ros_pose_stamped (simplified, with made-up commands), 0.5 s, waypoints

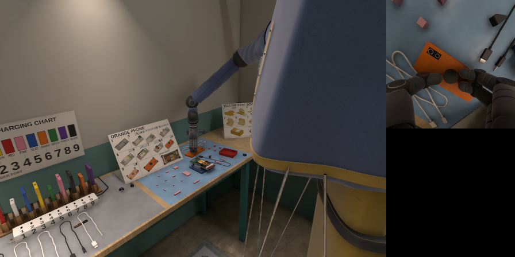R 593 -667 19, -1 0 -100, -17 99 0, 33, tips 0 -28 159, 15 27 160, -15 27 160. Base. Camera 155 648 676, 30 -89 -33, -95 -30 -5
pose: {position: {x: 0.5930, y: -0.6673, z: 0.0194}, orientation: {x: 0.083, y: -0.997, z: -0.001, w: 0.004}}
gripper: {position: 0.0329}
thumb: {thumb_x: 0.0000, thumb_y: -0.0284, thumb_z: 0.1587}
index: {index_x: 0.0152, index_y: 0.0269, index_z: 0.1600}
middle: {middle_x: -0.0152, middle_y: 0.0269, middle_z: 0.1602}
base: {forward: 0.0000, left: 0.0000, turn_left: 0.000}

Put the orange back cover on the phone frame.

pose: {position: {x: 0.5924, y: -0.6671, z: 0.0155}, orientation: {x: 0.083, y: -0.997, z: -0.001, w: 0.003}}
gripper: {position: 0.0255}
thumb: {thumb_x: 0.0000, thumb_y: -0.0244, thumb_z: 0.1587}
index: {index_x: 0.0152, index_y: 0.0219, index_z: 0.1600}
middle: {middle_x: -0.0152, middle_y: 0.0220, middle_z: 0.1602}
